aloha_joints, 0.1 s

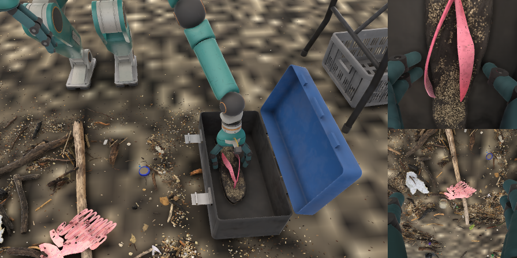R joints 114 44 -49 108 80 -112 -7, 540 -40 505, 0 0 -100, 0 100 0, 126, tips 0 -75 146, 12 74 147, -12 74 147. L joints 64 33 18 35 27 -50 69, 572 472 37, 20 2 -98, 5 -100 -1, 81, tips 0 50 146, 12 -48 146, -12 -48 147. Torso joints 24. Camera 1176 293 908, -66 6 -75, 9 100 0
[1.117, 0.573, 0.315, 0.607, 0.478, -0.867, 1.196, 0.64, 0.000, 0.050, 0.146, 0.012, -0.048, 0.146, -0.012, -0.048, 0.147, 1.996, 0.767, -0.857, 1.879, 1.388, -1.959, -0.114, 1.00, 0.000, -0.075, 0.146, 0.012, 0.074, 0.147, -0.012, 0.074, 0.147, 0.024]

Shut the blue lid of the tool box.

[1.048, 0.573, 0.320, 0.790, 0.466, -0.977, 1.256, 0.65, 0.000, 0.051, 0.146, 0.012, -0.049, 0.146, -0.012, -0.049, 0.147, 1.996, 0.767, -0.857, 1.880, 1.388, -1.959, -0.114, 1.00, 0.000, -0.075, 0.146, 0.012, 0.074, 0.147, -0.012, 0.074, 0.147, 0.024]
